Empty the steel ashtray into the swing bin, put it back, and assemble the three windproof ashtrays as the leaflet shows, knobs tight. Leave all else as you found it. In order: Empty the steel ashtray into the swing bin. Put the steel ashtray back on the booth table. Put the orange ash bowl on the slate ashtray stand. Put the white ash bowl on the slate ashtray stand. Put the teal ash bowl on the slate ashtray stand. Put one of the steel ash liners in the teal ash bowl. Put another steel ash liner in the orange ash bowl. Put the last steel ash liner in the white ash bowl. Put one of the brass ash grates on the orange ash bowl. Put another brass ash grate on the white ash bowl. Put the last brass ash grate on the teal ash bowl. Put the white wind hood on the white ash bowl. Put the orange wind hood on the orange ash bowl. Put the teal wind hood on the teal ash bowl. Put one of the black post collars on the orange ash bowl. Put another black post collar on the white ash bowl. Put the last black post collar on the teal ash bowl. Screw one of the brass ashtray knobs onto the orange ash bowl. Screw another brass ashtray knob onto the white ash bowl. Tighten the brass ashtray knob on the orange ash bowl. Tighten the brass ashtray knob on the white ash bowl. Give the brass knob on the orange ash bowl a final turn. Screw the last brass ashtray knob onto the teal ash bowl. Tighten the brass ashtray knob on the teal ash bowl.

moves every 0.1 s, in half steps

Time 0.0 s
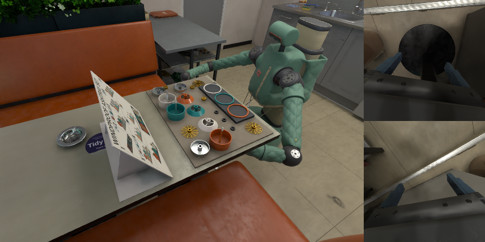C542 R508761629500600500520500402110e580729730 L539756445500600500520500402110e660713413

R500498502 L500496502
R507498491500498500500 L510496509
R516498477500496500500 L523496516500498500500
R529498457500494500500 L541498530
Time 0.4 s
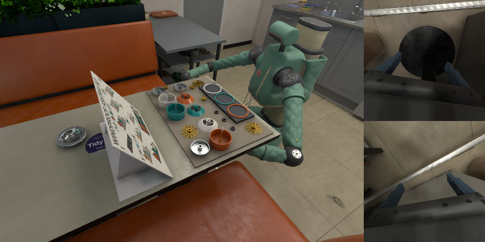C542 R510761625500600500521500402110e579730728 L542756447500600500520500402110e662713412

R537498443500492500500e478494475 L556498542500496500500
R548498425500490500500e468488469 L570496553500494500500
R557498414500486500500e470502454 L583496561500492500500
R565500402498484500500e465502445 L591494570500492500500
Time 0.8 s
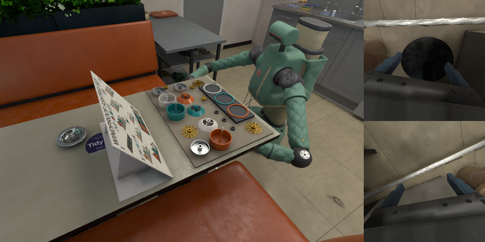C542 R518761611500600500528500404110e574729722 L555756457500600500524500403110e671711409

R563500402498484500500e460492444 L591492572500490500492
R565498402500482500500e463502435 L591488574500490500500
R565498404500482500500e460496430 L589484572502488500480
R567500404500480498500e460490430 L585474573502486498500
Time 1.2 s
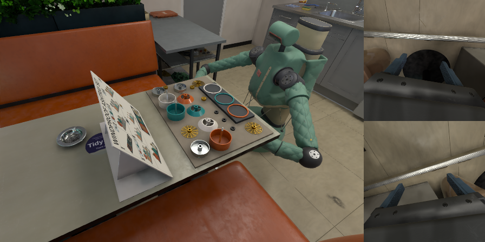C542 R533761588499600500541501409110e566728710 L576754473499600500532500405086e681707406

R566498406498478498488e465496425 L583464571500486498485
R568498406498476500500 L572446569500484500500
R568496406500474500477e466494416 L561428561502482500485
R569492403500468500500e457474412 L543406550502482500500
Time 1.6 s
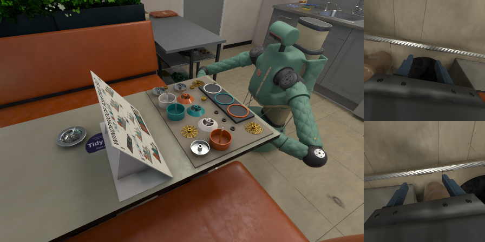C542 R546761568500600500557500418087e558727694 L590742486500600500543500410056e685703405

R566486408500466500489e463478411 L526394536500484498485
R565480416498462498500 L512386524500484498500
R557470428498460498489e477482421 L505382515500486500500
R549462443500460500500e473464434 L501382508500488500500
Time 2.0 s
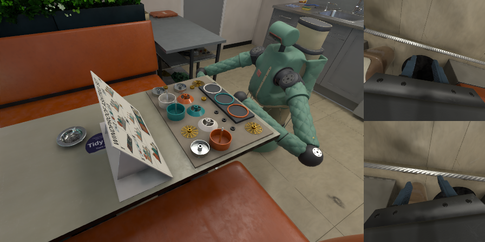C542 R557758552500600500575500434065e551723676 L593722490500600500552500414041e678700404

R539450455500460500489e470448444 L499384506500490500500
R533434464500460500500e470438454 L497392505502490498500e451468498
R524418476498460500489e472438464 L496408503500492500500e467446495
R520404485500462500500 L498430500500494500500e481440493
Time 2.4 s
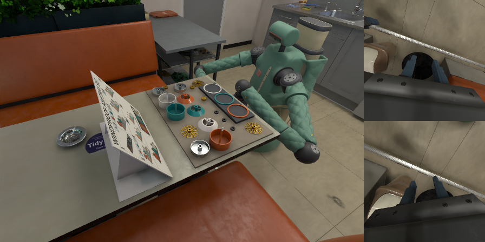C542 R564746544500600500591500458043e545710667 L592701490500600500557500418041e670693404

R514390489500462498500 L498442500e490446491
R509382494500464498500 L500462500e497464494
R506380497500468500500 L500482502
R504378499500472500500 L500494502
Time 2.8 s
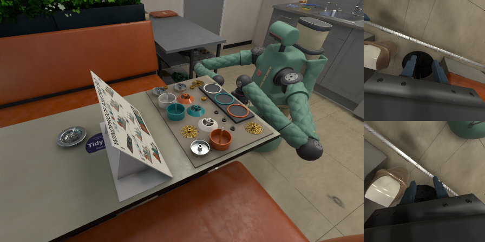C542 R566720542500600500599500485043e540697662 L592693490500600500559500419041e669684403

R502380500500476500497
R500390502500480500497e486418488
R502408502500484500497e486392500
R502428502500488500500e489384510
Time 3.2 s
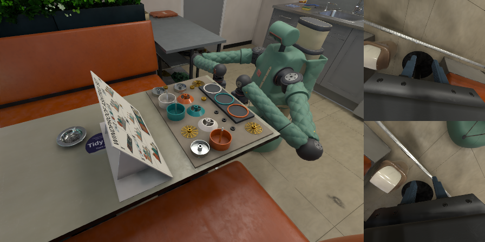C542 R566699542500600500600500498040e537678660 L592693490500600500559500419041e668684403

R500442502500492500500e494398511
R500460502500494500500e499436504
R500482502e500478500
Re500496500
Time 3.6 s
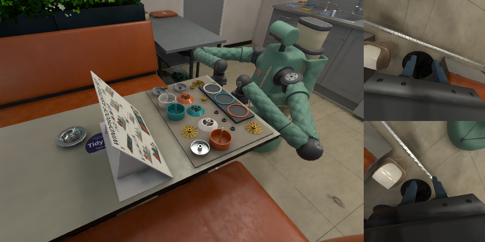C542 R566693542500600500600500502040e537663662 L592693490500600500559500419041e669684403

hold
hold
hold
hold
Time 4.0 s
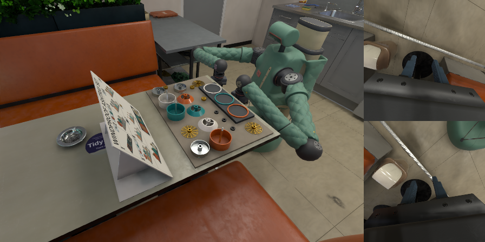C542 R566693542500600500600500502040e537663662 L592693490500600500559500419041e668685403

hold
R503496504 L503494504
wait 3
R500496502
R500492502e500504498 L500494502e500496500
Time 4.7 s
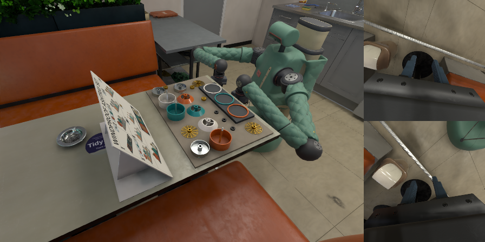C542 R566693543500600500600500502040e537663662 L592693490500600500559500419041e668685403

R500486502e500498498 L500486502e500490500
R502480502e500490498 L500478502e498484502
R502474502e500482498 L502472502e500480502
R502468502e500476498 L502468502e500472502
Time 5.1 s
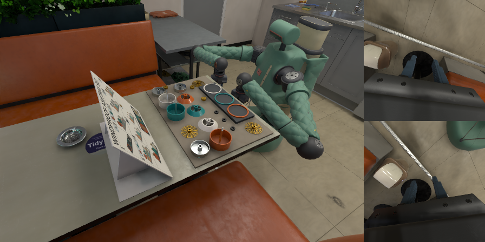C542 R566690543500600500600500502040e537659662 L592690490500600500559500419041e668681403

R500462502e500470498 L502462502e500468500
R500454502e500466498 L500454502e496466501
R500448502e499462496 L500448502e494466501
R502448502e499460496 L500448502e494462501
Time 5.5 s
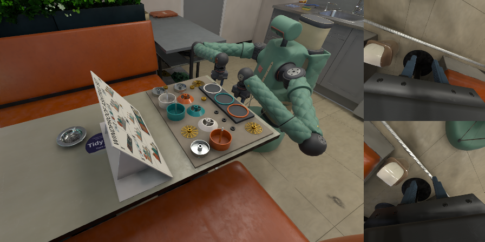C542 R566682543500600500600500502040e537651662 L592682490500600500559500419041e668673403

R502460502e500468498 L502458502e496468503
R502462502e500472498 L502460502e498468502
R500456500e500466498 L500456502e500464500
R500454502e500464498 L500456502e500460500
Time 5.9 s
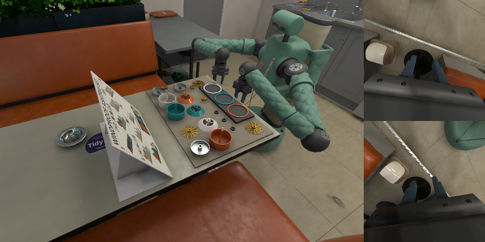C542 R566673543500600500600500502040e537643662 L592673490500600500559500419041e667665403

R500460502e500468498 L502460502e498466502
R502460502e500468498 L502458502e498466502
R502454502e500462498 L500452502e498460500
R502460502e500468498 L501458504e498464500
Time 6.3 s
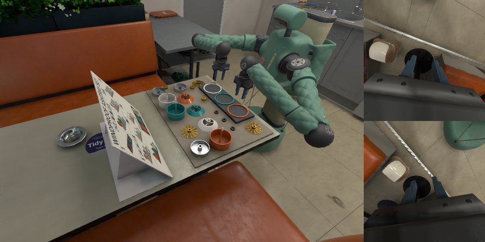C542 R566664543500600500600500502040e537634662 L592664490500600500559500419041e667656403

R500462502e500470498 L503462504e498468502
R500456502e500464498 L500458502e498464502
R500450502e500458498 L500450502e498458500
R502456502e500466498 L502454502e500464500
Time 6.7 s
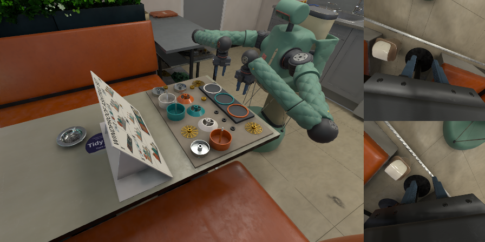C542 R566656543500600500600500502040e537626662 L592657490500600500559500419041e667648403

R502460502e500470498 L502458502e500466500
R502460502e500470498 L500460502e498466500
R500462502e500470498 L500462502e498470500
R500464502e500474498 L502464502e498474502
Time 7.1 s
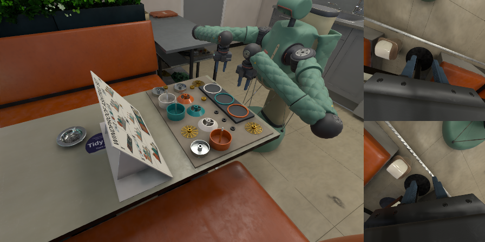C542 R566648543500600500600500502040e537618662 L592648490500600500559500419041e667640403

R502460502e500470498 L502460502e498468502
R502460502e500468498 L503460504e498464502
R503460504e500468498 L503460504e498464502
R500454502e500462498 L500452502e498462500
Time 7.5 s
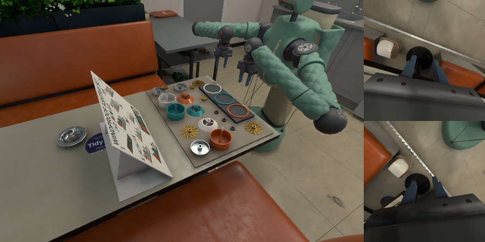C542 R566640543500600500600500502040e537611662 L592640490500600500559500419041e668633403

R502456502e500464498 L500454502e498464500
R502458502e500468498 L502458502e498466502
R502454502e500466498 L502456502e498462502
R500452502e500462498 L501454504e498460500
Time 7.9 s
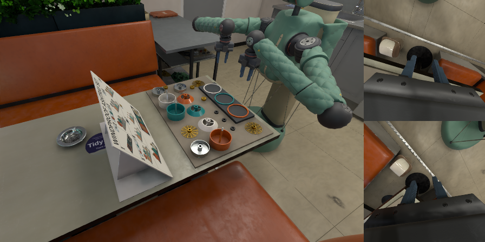C542 R566631543500600500600500502040e537602662 L592631490500600500559500419041e668624403

R501456504e500464498 L501454504e496462501
R503460504e500468498 L503458504e498466502
R502456502e499466496 L502456502e498464502
R502452502e499460496 L500452502e498460500
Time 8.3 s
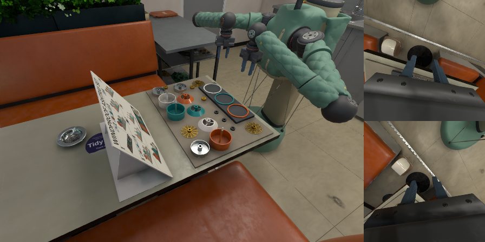C542 R566623543500600500600500502040e537593662 L592623490500600500559500419041e668615403

R502456502e500464498 L502456502e496464503
R500460502e500468498 L502458502e498466502
R500456502e500466498 L501456504e498462502
R502450502e500460498 L501450504e496458501
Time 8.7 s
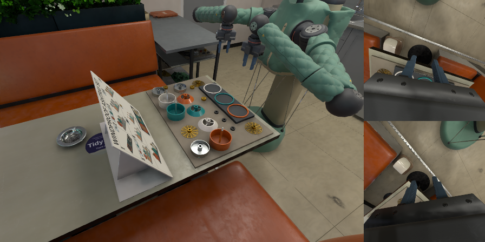C542 R566614543500600500600500502040e537585662 L592614490500600500559500419041e668607403

R503454504e499464496 L503454504e496462501
R503462504e499472496 L502462502e498470500
R500468502e500476498 L500468502e498476502
R500458502e499468496 L500458502e496468503
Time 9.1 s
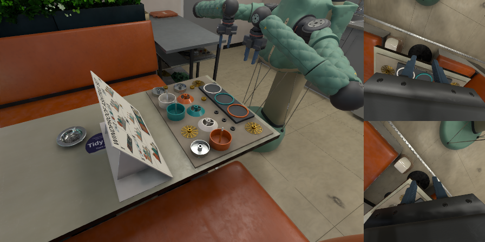C542 R566606543500600500600500502040e537577662 L592607490500600500559500419041e668599403

R502456502e499464496 L503454504e498462502
R503456504e500462498 L503454504e500460500
R503460504e500466498 L503458504e500462500
R502462502e500470498 L502462502e498468502
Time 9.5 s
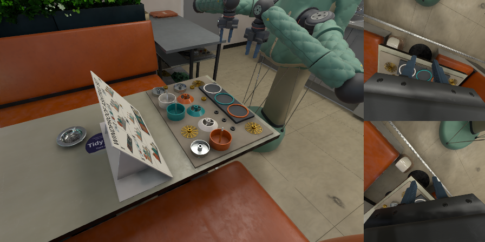C542 R566599543500600500600500502040e537568662 L592599490500600500559500419041e668590403

R502468502e499474496 L502468502e500470502
R502476502e500482498 L500476502e500478502
R500482502e500490498 L501482504e500484500
Re500498498 Le498496500
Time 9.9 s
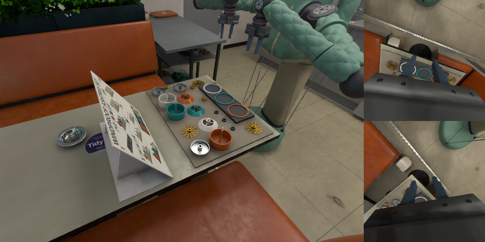C542 R566593543500600500600500502040e537563662 L592593490500600500559500419041e669584403

L503494504
R503494504
hold
hold
hold
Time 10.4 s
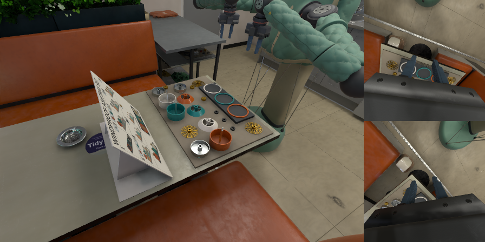C542 R566593543500600500600500502040e537563662 L592593490500600500559500419041e669584403

B501501501
B504502503
B507503506
B511505510
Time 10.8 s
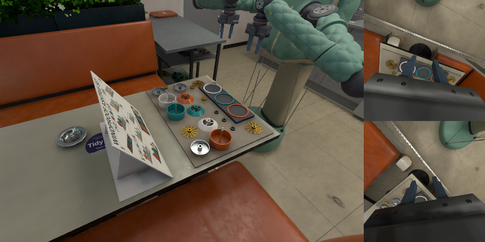C542 R566593541500600500600500503040e535563660 L592593489500600500559500419041e669584401

B514507513
B518509516
B521511519
B524513522
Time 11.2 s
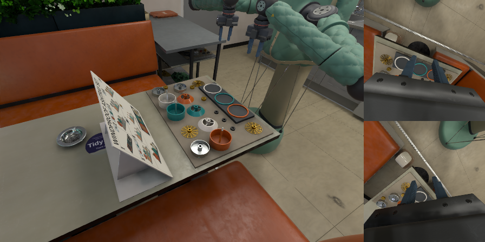C542 R562593530500600500600500507040e526563647 L591593479500600500563500422041e672584395

B527514524
B529515526
B532516529
B533518530
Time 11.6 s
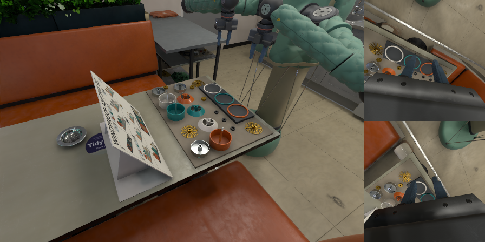C542 R557593511500600500599500515040e513563626 L589593463500600500568500427041e677584385

B535519532
B536519533
B537519534
B538521535
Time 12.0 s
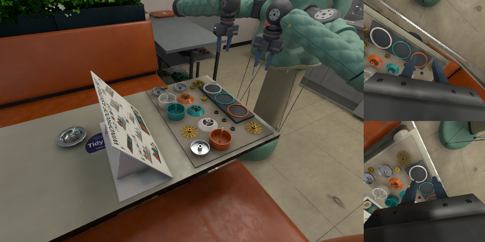C542 R553593487500600500597500524040e498563597 L590593442500600500575500434041e684584373

B538520534
B539520535
B538520535
R500498502 B537520533
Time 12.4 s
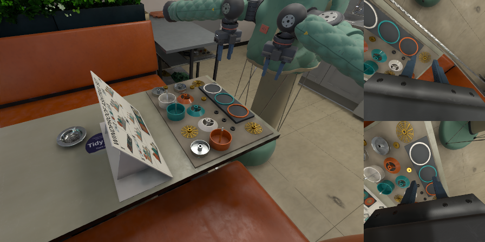C542 R551593465500600500595500532040e485563566 L592593423500600500580500441041e693584361

B536519532
B535519532
B533518531
B531516528
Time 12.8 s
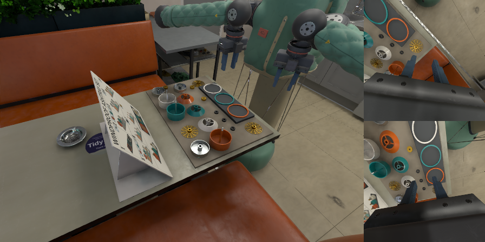C542 R552593438500600500591500542040e477563535 L597593400500600500586500449041e702584351

B528515526
B526514524
B524512521
B521510518
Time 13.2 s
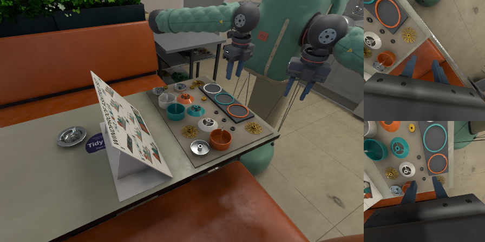C542 R554593420500600500588500548040e472563512 L601593385500600500589500455041e709584343

B517509516
B514508513
B510505509
B507503506
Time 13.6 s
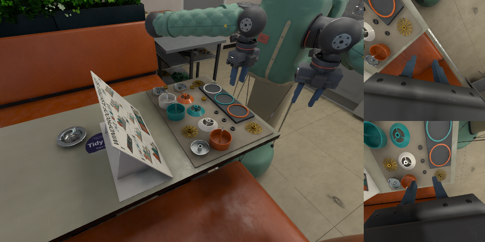C542 R555593410500600500586500552040e470562499 L604593377500600500591500459041e714584340

B504502504
hold
hold
R486496511e492482515
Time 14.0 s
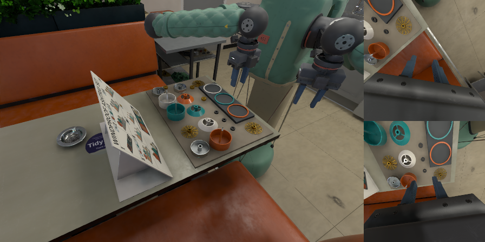C542 R555593408500600500585500552040e470563497 L604593376500600500591500459041e714584339

R464494518500498500500e484458537
R444490528498496502500e475470555
R429488534498496502500e472492563
R413488541498494502500e468506576
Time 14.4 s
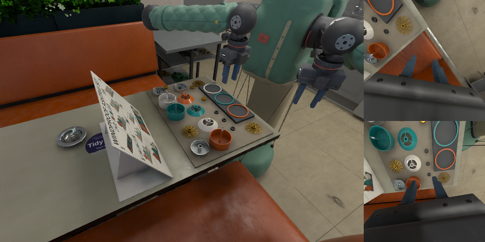C542 R545592413499600500584501554040e465556508 L604593376500600500591500459041e715584339

R400488545498494502500e468510586
R394484546496494503500e471504592
R392484544496494503500
R389484543499492504500
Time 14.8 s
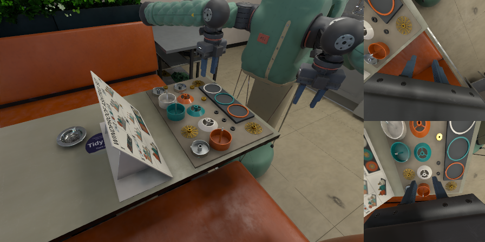C542 R524589422497600497582504558040e459557528 L604593376500600500591500459041e715584339

R391486540499492504500
R390486536497492505500
R388488535497492505500
R388488533497492505500e493506568
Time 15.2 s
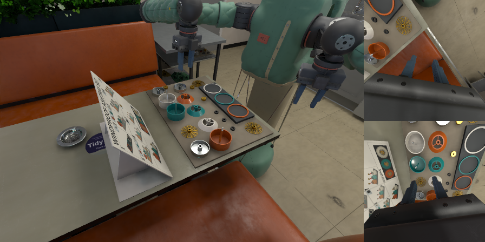C542 R501587430495600496578507563040e456558547 L604593376500600500591500459041e715584339

R389488530497492505485e496502561
R389488526497490505500e497500557
R384488523497490505500
R384488519497490505500
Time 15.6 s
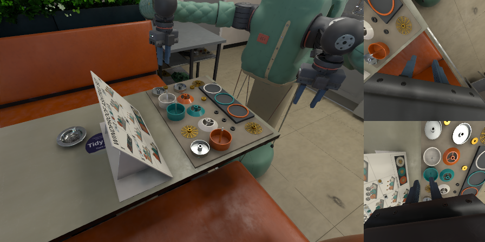C542 R478585436492599493573510567025e456558560 L604593376500600500591500459041e715584339

R383490515497490505500
R382492509495490505500
R387492504495488505500
R384494497493488505500e500502502
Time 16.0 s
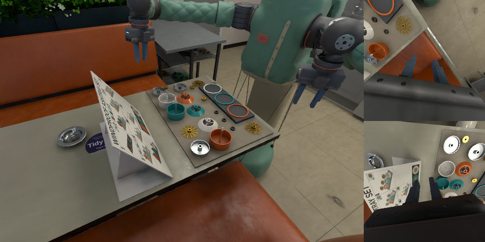C542 R454584438491599490567514573025e456559567 L604593376500600500591500459041e715584339

R383496491493486505500
R384500485493486505500
R389502476493486507500
R391506467493484507500e499506456
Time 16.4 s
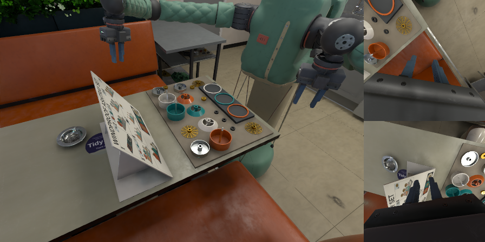C542 R432584436489598485560518578025e456560566 L604593376500600500591500459041e715584339

R392510459491482506500e497506446
R398514450491482506500e501510435 Le496498499
R405522443491482508500e502514425
R414532433489480508500e504526414
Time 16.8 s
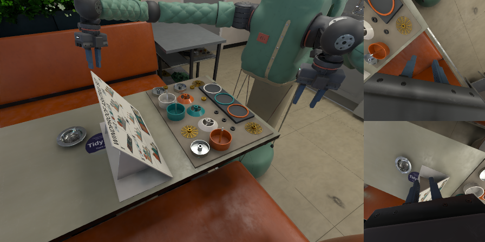C542 R407588426488597478548525584025e456561556 L604593376500600500591500459041e716583339

R419536424487480506500e505526406
R428548421487478506500e508526401
R440558419487478506500
R455570424489478506500
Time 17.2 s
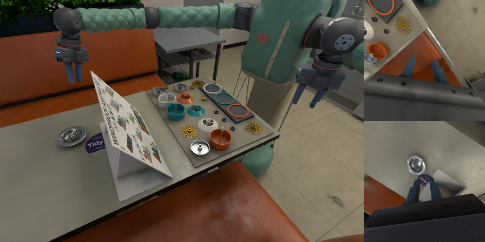C542 R391598411488594468534534588025e457566540 L604593376500600500591500459041e716584339

R463578425487478504500
R475590435487478504500
R483596448487478504500
R492590463488480504500e520552440
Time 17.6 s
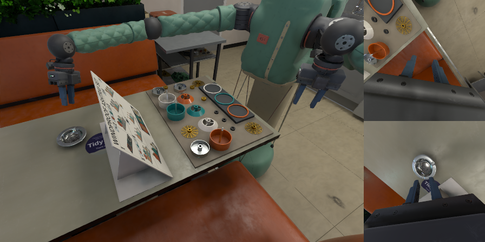C542 R385613399491591460520541589025e460576526 L604593376500600500591500459041e716583339

R498574478490486502500e517540455
R503556491492490501500
R504544497494492501500
R502524500
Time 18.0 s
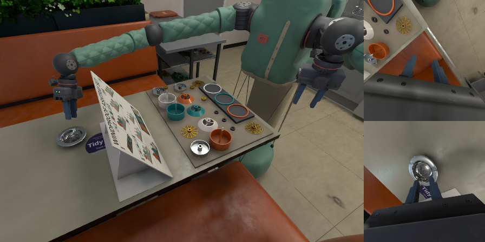C542 R384629394495589454510546588025e461583524 L604593376500600500591500459041e716583339

hold
hold
hold
hold
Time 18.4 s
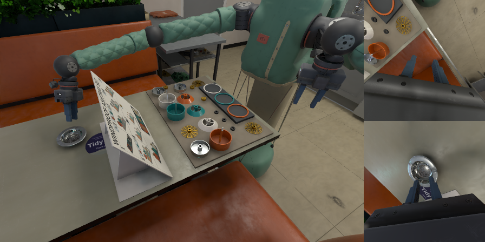C542 R384631394495588454510547588025e461584524 L604593376500600500591500459041e716583339

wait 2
R503530520500498500500
R505560532
R502566524
R500540498
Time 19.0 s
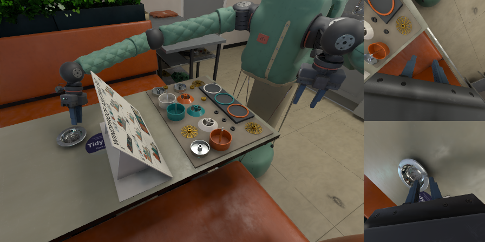C542 R384639398495588454509547588025e461589527 L604593376500600500591500459041e716583339

R502530486
R500522488
R501512494
R502506500500500500492
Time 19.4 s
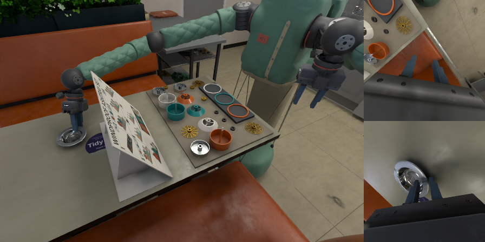C542 R384646395496588454509547588025e462591523 L604593376500600500591500459041e716583339

R499504504
R499506506
hold
hold
